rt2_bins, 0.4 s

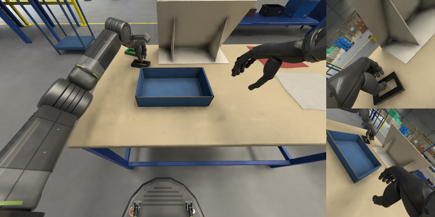R 493 -262 143, 8 4 -100, 90 43 9, 51, tips 15 14 124, 21 80 125, 4 80 125, -13 81 122, -27 83 110. L 807 117 31, 13 -4 -99, -96 25 -13, 22, tips 15 -28 124, 21 -65 125, 4 -65 125, -12 -66 121, -27 -69 110. Base. Head 0 39. Camera 213 -1 375, 58 0 -82, 0 -100 0

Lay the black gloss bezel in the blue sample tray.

0 128 128 128 128 128 128 117 128 128 128 128 128 128 128 128 128 128 128 128 128 128 128 128 128 123 128 128 128 196 128 128 128 128 128 128 128 128 128 128 128 128 128 128 128 128 128 128 128 128
